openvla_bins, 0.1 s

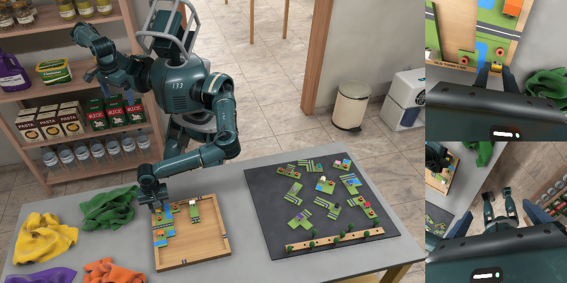R -353 -163 1207, 8 72 69, -87 -29 40, 110. L -216 264 1257, 8 72 69, -98 20 -10, 29. Base. Camera 1090, -8 -72 -69

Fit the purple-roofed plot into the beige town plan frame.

128 128 128 128 128 128 255 133 121 120 128 127 127 68 128 128 128
